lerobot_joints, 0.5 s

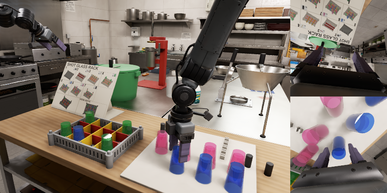R joints 47 75 -121 103 -18 -23 -25, 169 -440 928, 0 0 -100, -76 -65 -1, 61. L joints -29 56 -2 138 -13 -53 66, 423 309 1216, 77 0 -64, 0 100 0, 94. Torso joints 716. Base. Camera -406 -550 1307, 88 36 -31, 38 -92 3
{"right_j1.pos": 47.0, "right_j2.pos": 75.0, "right_j3.pos": -121.2, "right_j4.pos": 103.2, "right_j5.pos": -17.7, "right_j6.pos": -22.6, "right_j7.pos": -25.2, "right_grip.pos": 65, "left_j1.pos": -28.5, "left_j2.pos": 56.2, "left_j3.pos": -2.1, "left_j4.pos": 137.6, "left_j5.pos": -12.5, "left_j6.pos": -53.2, "left_j7.pos": 66.2, "left_grip.pos": 100, "t1.pos": 715.8, "forward.pos": 0.0, "left.pos": 0.0, "turn_left.pos": 0.0}

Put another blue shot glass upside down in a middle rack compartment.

{"right_j1.pos": 46.7, "right_j2.pos": 74.7, "right_j3.pos": -121.2, "right_j4.pos": 102.8, "right_j5.pos": -17.4, "right_j6.pos": -22.5, "right_j7.pos": -25.2, "right_grip.pos": 30, "left_j1.pos": -28.6, "left_j2.pos": 56.2, "left_j3.pos": -2.1, "left_j4.pos": 137.6, "left_j5.pos": -12.6, "left_j6.pos": -53.2, "left_j7.pos": 66.2, "left_grip.pos": 100, "t1.pos": 715.8, "forward.pos": -0.2, "left.pos": 0.1, "turn_left.pos": 0.0}
